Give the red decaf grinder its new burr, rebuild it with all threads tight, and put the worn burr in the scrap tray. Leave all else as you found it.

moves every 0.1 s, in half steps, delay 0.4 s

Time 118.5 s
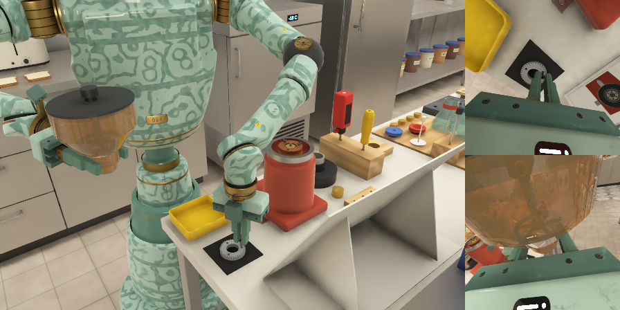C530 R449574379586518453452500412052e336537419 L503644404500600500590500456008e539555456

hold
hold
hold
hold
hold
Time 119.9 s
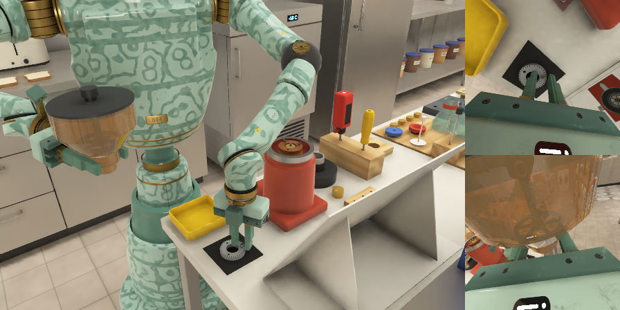C530 R449574379586518453452500412052e336537419 L503647404500600500590500456022e538556456

L505402507e533436501
L510402513502502499500
L519408525502514499500
L531414537502528499500
L544426549502544499500
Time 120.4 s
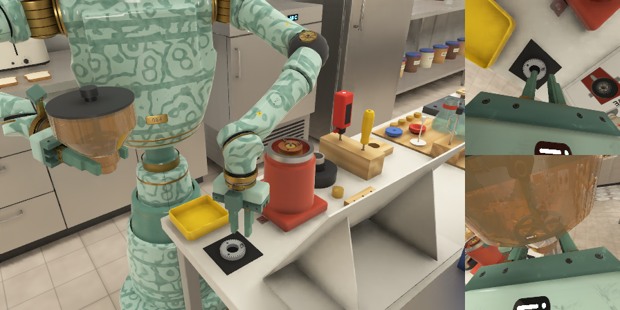C530 R449574379586518453452500412052e336537419 L503635404500600499590500456022e542551456

L552438558502556499500
L557448565501558497500
L560452566501558497500
L561454568502558499500
L561456568502558499500
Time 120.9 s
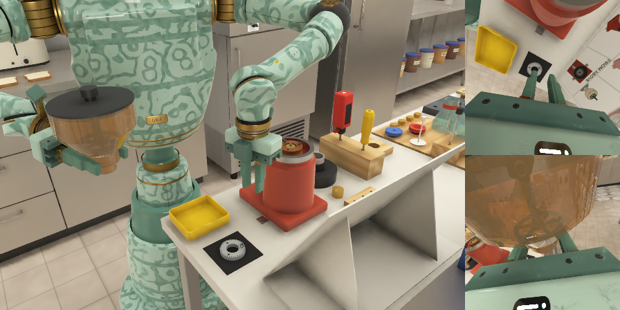C530 R449574379586518453452500412052e336537419 L511612413500600499576499435022e554536464

L561456568501558497500
L560462566501556497500
L555484559502550499500
L545508551502542499500
L526512531502524499500
